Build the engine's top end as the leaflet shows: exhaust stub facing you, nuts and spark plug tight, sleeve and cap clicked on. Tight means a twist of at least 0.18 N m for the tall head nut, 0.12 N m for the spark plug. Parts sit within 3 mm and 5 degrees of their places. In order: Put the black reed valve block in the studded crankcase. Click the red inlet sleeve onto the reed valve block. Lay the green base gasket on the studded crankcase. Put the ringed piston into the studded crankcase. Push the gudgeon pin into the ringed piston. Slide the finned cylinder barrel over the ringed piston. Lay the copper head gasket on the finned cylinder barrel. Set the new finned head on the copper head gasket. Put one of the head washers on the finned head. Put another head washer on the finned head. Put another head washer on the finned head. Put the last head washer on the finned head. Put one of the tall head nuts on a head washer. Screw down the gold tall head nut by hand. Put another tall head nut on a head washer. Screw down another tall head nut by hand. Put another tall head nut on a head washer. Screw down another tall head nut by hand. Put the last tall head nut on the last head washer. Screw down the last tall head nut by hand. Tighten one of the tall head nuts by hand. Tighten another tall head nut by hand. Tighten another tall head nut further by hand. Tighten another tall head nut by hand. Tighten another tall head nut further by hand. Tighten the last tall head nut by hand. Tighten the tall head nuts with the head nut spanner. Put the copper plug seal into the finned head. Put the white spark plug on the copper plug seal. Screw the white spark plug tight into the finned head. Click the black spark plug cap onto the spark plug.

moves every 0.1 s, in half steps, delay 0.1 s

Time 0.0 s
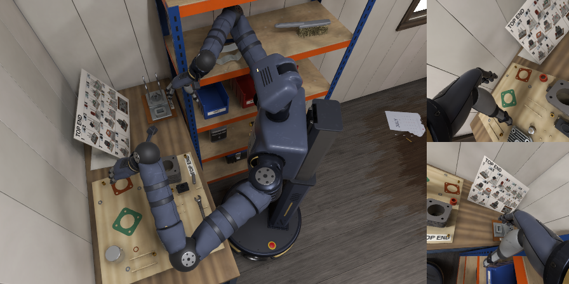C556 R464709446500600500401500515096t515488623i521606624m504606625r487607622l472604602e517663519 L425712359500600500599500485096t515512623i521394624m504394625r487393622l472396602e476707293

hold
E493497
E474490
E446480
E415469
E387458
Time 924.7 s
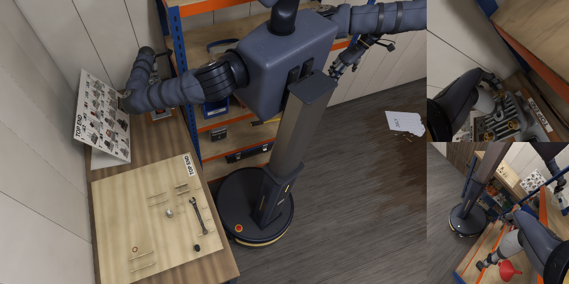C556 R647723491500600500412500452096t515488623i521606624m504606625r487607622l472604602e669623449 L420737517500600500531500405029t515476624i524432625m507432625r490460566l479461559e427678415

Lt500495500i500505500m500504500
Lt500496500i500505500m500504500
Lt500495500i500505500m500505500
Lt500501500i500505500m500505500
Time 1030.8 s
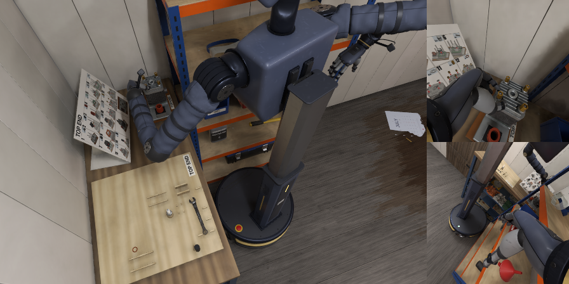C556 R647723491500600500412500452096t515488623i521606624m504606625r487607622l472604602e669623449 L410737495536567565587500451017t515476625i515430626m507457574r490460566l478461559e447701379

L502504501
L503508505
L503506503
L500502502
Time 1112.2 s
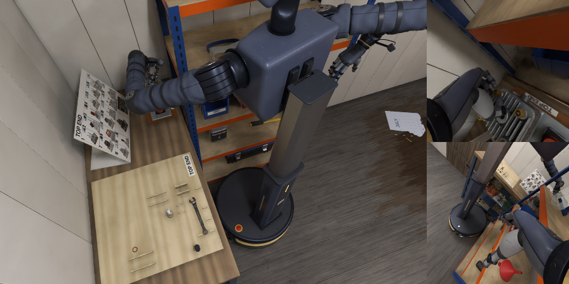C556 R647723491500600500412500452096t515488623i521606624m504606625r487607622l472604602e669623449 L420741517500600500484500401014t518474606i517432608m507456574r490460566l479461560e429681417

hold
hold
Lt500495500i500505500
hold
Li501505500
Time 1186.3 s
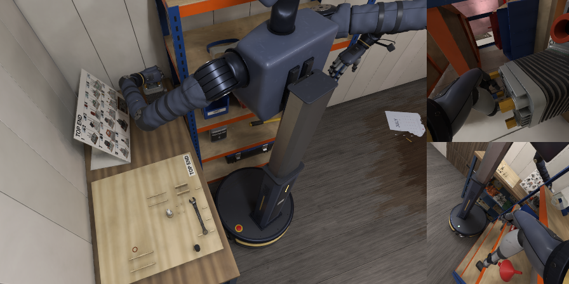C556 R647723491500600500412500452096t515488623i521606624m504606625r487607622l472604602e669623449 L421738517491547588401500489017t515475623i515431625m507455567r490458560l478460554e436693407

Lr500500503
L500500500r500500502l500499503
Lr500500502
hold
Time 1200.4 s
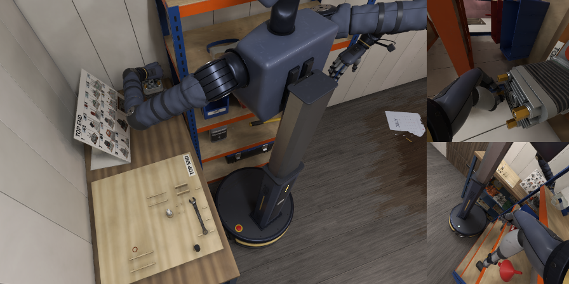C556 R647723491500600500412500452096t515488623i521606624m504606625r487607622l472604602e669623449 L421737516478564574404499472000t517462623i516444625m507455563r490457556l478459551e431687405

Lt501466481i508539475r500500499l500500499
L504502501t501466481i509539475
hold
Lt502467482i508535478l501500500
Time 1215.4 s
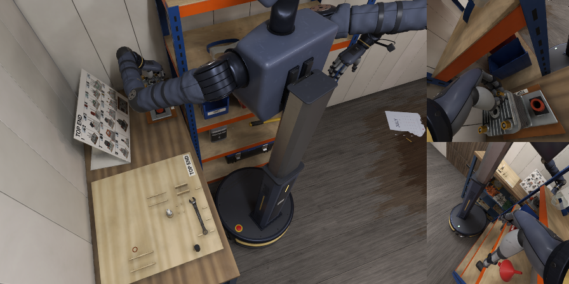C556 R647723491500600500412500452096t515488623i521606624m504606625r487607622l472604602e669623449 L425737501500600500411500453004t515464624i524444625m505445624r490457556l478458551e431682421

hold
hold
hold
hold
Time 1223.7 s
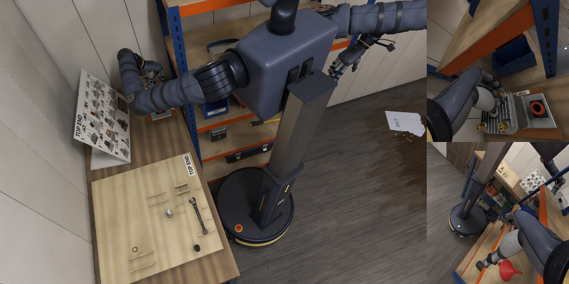C556 R647723492500600500412500452096t515488623i521606624m504606625r487607622l472604602e669623449 L426737502501600500418501443004t515465624i524445624m505447624r490457556l478458551e430682417

hold
hold
hold
L502500501499548502500
L502500501499588502500
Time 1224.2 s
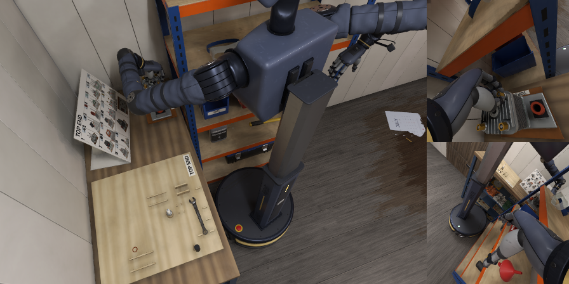C556 R647723491500600500412500452096t515488623i521606624m504606625r487607622l472604602e669623449 L426737502501600500417501444004t515465624i524445624m505446624r490457556l478458551e430682418

L504500501498566499500t500485495i498508498m500505498
L504498501
L504498499500504500500
hold
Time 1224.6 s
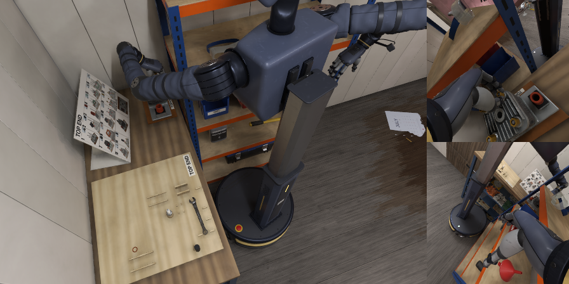C556 R647723492500600500412500452096t515488623i521606624m504606625r487607622l472604602e669623449 L426737502501600499401501483004t515465624i524446625m505447624r490457556l478458550e433678431

L502500500
hold
hold
hold
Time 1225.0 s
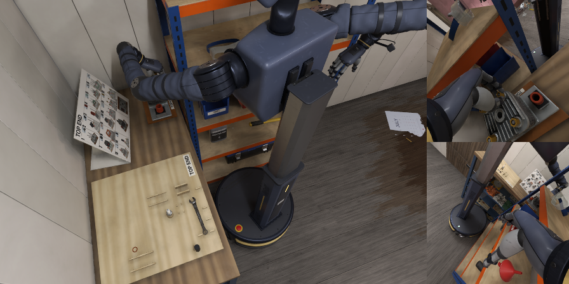C556 R647723491500600500412500452096t515488623i521606624m504606625r487607622l472604602e669623449 L426737501501600500401501484004t515465624i523446625m505447625r490457556l478458550e433678432

hold
L502502501500548502500
L502500500500588502500
L502500501498566500500
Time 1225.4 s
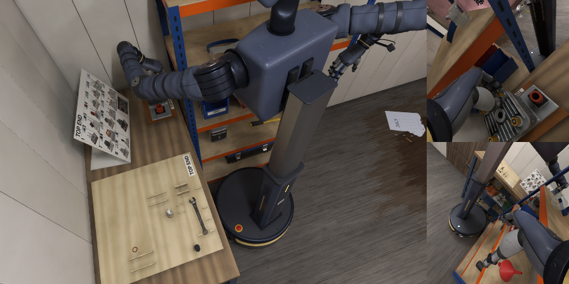C556 R647723491500600500412500452096t515488623i521606624m504606625r487607622l472604602e669623449 L426737501500600500400500498004t514465624i523446625m505446625r490457556l478458550e434677436

L504500501
hold
L502500500500500500500i498508496
L502500500t501484494m501503499
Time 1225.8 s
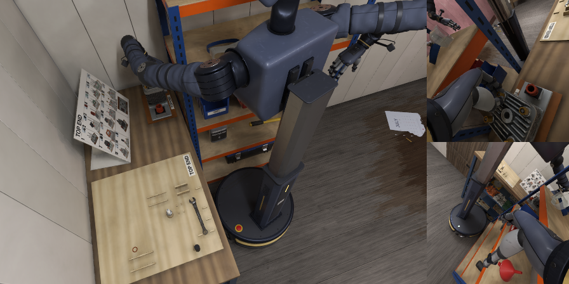C556 R647723492500600500412500452096t515488623i521606624m504606625r487607622l472604602e669623449 L426737501500600500404500526004t515465624i523446625m505447624r490457556l478458550e438673445

hold
hold
hold
hold
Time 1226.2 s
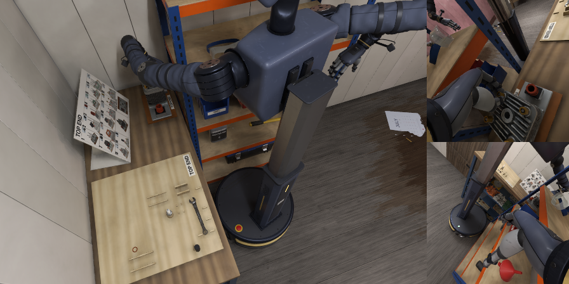C556 R647723491500600500412500452096t515488623i521606624m504606625r487607622l472604602e669623449 L426737502500600500404500527004t515465624i523446625m506446625r490457556l478458551e438673445

hold
hold
Lt500485495
Lt500493498i499504499m500502500
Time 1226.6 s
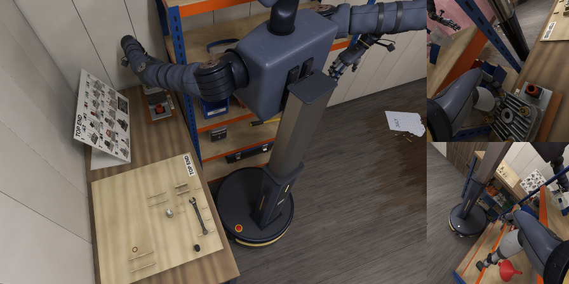C556 R647723491500600500412500452096t515488623i521606624m504606625r487607622l472604602e669623449 L426737502500600500404500527004t515465624i523446625m506446625r490457556l478458551e438673445

Lt501500500i500499500m500499500
Lt500501500i500498500m500498500
Lt500502500i500497500m500497500
Lt500503500i500496500m500496500
Lt500508500i500490500m500488500r500502502l500501502
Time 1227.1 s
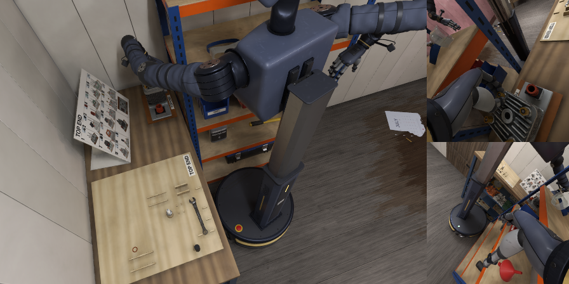C556 R647723491500600500412500452096t515488623i521606624m504606625r487607622l472604602e669623449 L426737502500600500404500526009t515468624i524443625m506444625r490456556l478458550e438673445

Lt500509500i500490500m500488500r500501503l500501503
Lt500505500r500502507l501502506
Lt500501500i500497501r500500504l500501504
Lt500499500r500500502
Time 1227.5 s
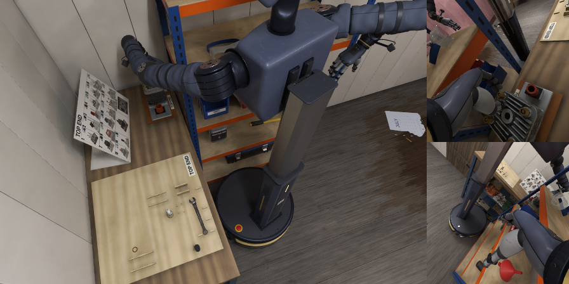C556 R647723491500600500412500452096t515488623i521606624m504606625r487607622l472604602e669623449 L426737501500600499404500526029t515476624i524433625m506432625r490458560l478460554e438673445

Li500499500r500500502l500500502
hold
Lr500500502
Lr500500502l500500501
Ll500500501
Lr500501501
Lr500501501
L498500500l501501501
L496500499
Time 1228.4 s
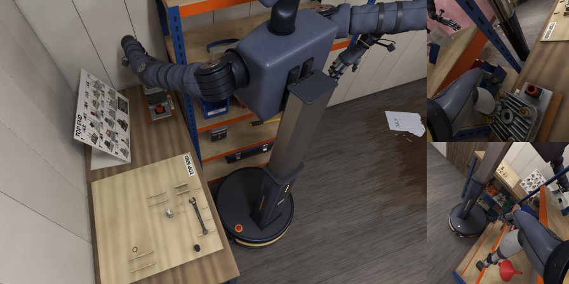C556 R647723491500600500412500452096t515488623i521606624m504606625r487607622l472604602e669623449 L426737501500600499404500526029t515476624i524431625m506431625r490459565l478460559e438673445

L496500499500474502500
L498502500500432502500e464524424
L498502499502404500500
L497500495502394500500
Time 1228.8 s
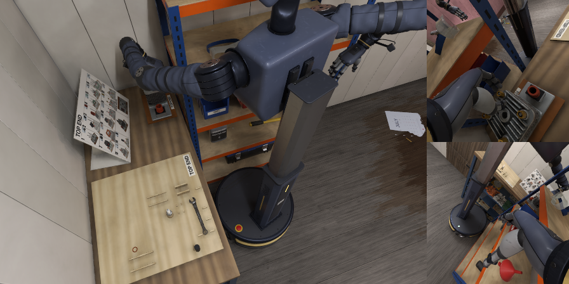C556 R648723492500600500412500452096t515488623i521606624m504606625r487607622l472604602e669623449 L426737502499600499400499503029t515475624i524431625m506431625r490460566l479461560e435675438

L499498496502394500500
L502498500502394500500
L502498501502394500500
L502500501502398500500
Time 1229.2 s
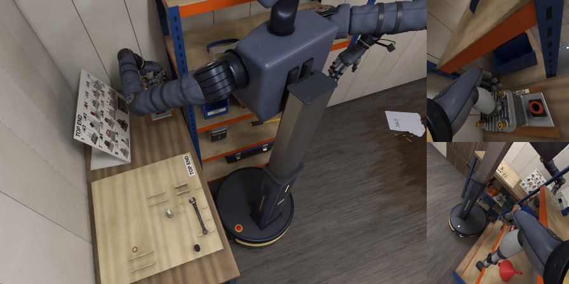C556 R647723491500600500412500452096t515488623i521606624m504606625r487607622l472604602e669623448 L425737501499600499427499432029t515475624i524431625m506431625r490460566l479461560e430683414

L502500501502400500500e520536436
L502500501502400501500e550572460
L500498500502418501500e559574480
L498498500502456501500
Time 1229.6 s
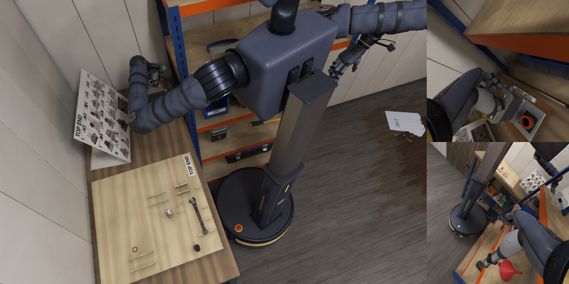C556 R647723491500600500412500453096t515488623i521606624m504606625r487607622l472604602e669623449 L426737501500600499494499400029t515475624i524431625m506431625r490460566l479461560e434691400

L498500500
hold
hold
hold
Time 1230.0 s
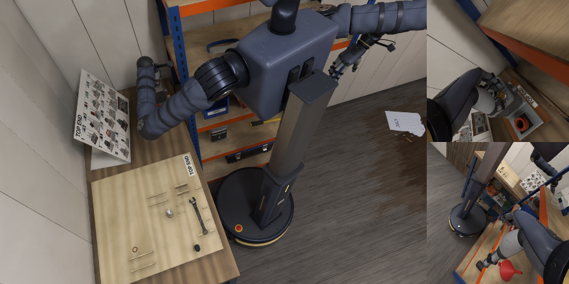C556 R647723491500600500412500452096t515488623i521606624m504606625r487607622l472604602e669623449 L425737502500600500513500401029t515475624i524431625m506431625r490460566l479461560e439696399

hold
hold
hold
hold
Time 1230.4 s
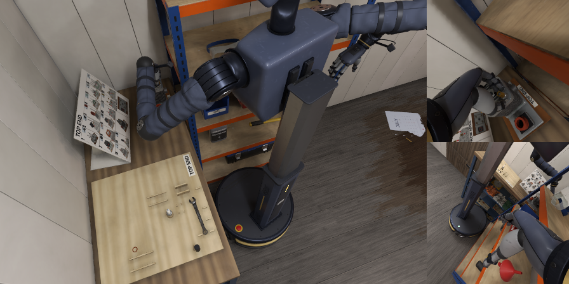C556 R647723491500600500412500452096t515488623i521606624m504606625r487607622l472604602e669623449 L425737501500600500513500401029t515475624i524431625m506431625r490460566l479461560e439696399

hold
Lt500495500i500504500m500505500
hold
Lt500495500i500504500m500505500
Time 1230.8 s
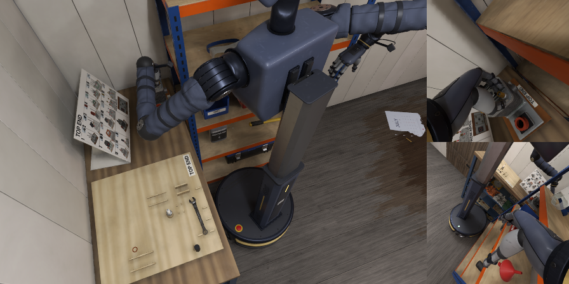C556 R647723491500600500412500452096t515488623i521606624m504606625r487607622l472604602e669623449 L425737501500600500513500401024t515473624i524433625m506434625r490460566l479461560e439696399

Lt500496500i500504500m500505500
Lt500496500i500504500m500505500
Lt500496500i500504500m500505500
Lt500496500i500504500m500505500
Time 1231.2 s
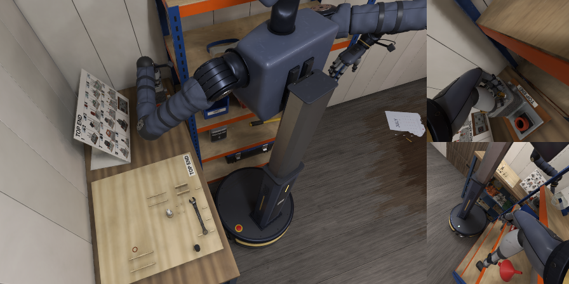C556 R647723491500600500412500452096t515488623i521606624m504606625r487607622l472604602e669623449 L425737501500600500513500401013t515468624i524438625m506440625r490460566l479461560e439696399

Lt500496500i500504500
Lt500499500i500501500m500501500
Lt500493497i499502499m500502498r500500499l500500499
Lt501487495i499504498m500505497r500500497l500500497
Lt501483494i499507498m500507497l501500497
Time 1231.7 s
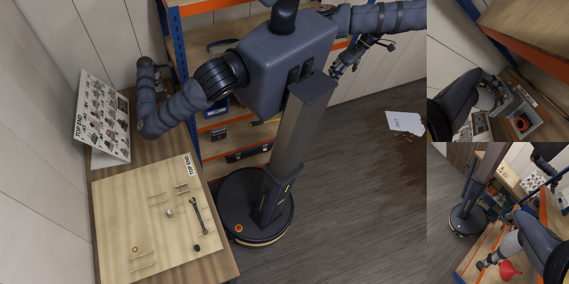C556 R647723491500600500412500452096t515488623i521606624m504606625r487607622l472604602e669623449 L425737501500600500513500401007t515465624i523442625m506444625r490460565l479461559e439696399

Li499506498r500500497
Li499507498r500500497l501499497
hold
Lm499504498r500500497l500500498
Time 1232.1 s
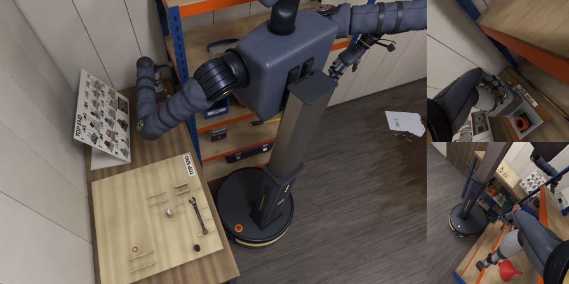C556 R647723491500600500412500452096t515488623i521606624m504606625r487607622l472604602e669623449 L425737501500600500513500401005t516464624i524442625m507446624r490460561l479461555e439696399

Lr500499497l500500498
hold
hold
L500500502498542500500i498507497r499499498l500499499
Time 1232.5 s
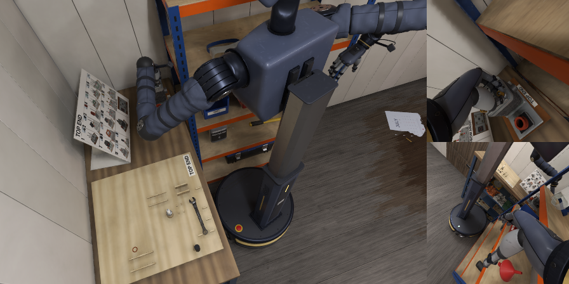C556 R647723491500600500412500452096t515488623i521606624m504606625r487607622l472604602e669623449 L425737501500600500513500401004t516464624i524443625m506447624r490459558l479460553e439696399

L501500504498578500500e477474526
L501500504501560498500
L501498504501524498500r500499499l500499499
hold
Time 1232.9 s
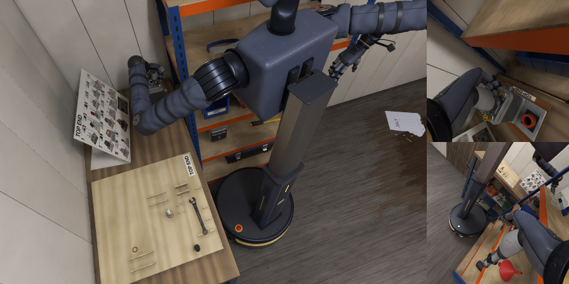C556 R647723491500600500412500452096t515488623i521606624m504606625r487607622l472604602e669623449 L425737501500600499475499403004t516463624i524443625m506447624r490458557l478459552e435693402

hold
hold
Lm500502499
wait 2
L501500504500542500500
L501500504500580500500
